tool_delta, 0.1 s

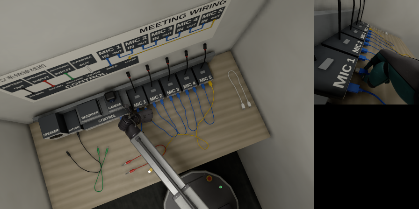R -71 1371 212, -4 96 29, 98 -2 20, 0, tips 15 37 121, 17 62 122, 7 32 76, -8 29 70, -16 29 62. Base. Camera 1404, 0 98 18, 100 0 0

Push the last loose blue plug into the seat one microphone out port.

R503500501t504527486i504473489m500500500r500500498l501500502
